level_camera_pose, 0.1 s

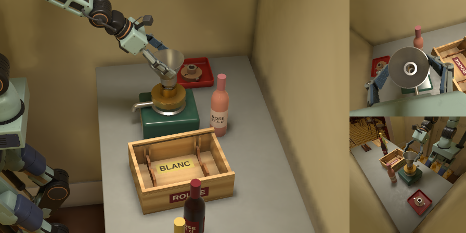R -15 1111 1475, 69 71 11, 16 -1 -99, 114. Base. Camera 1373, 0 67 74, 100 -1 0
R496778619569571511516499401114 B500500500

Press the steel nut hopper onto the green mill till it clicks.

R496778619570570511517499401105
